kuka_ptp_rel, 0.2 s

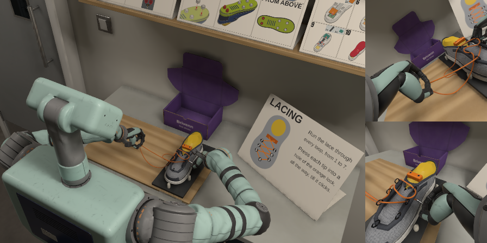R joints 48 37 -58 83 76 -46 67, 514 -43 69, -23 59 -77, 97 14 -18, 0, tips 15 33 90, 16 45 91, 6 37 53. L joints 28 49 -41 119 43 -77 89, 464 167 117, 15 -24 -96, -99 -3 -14, 0, tips 15 -34 91, 16 -43 93, 5 -38 52. Torso joints 358. Base. Camera -366 -492 1150, 66 37 -65, 49 -87 0

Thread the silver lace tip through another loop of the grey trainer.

L: GRIP(0.3)
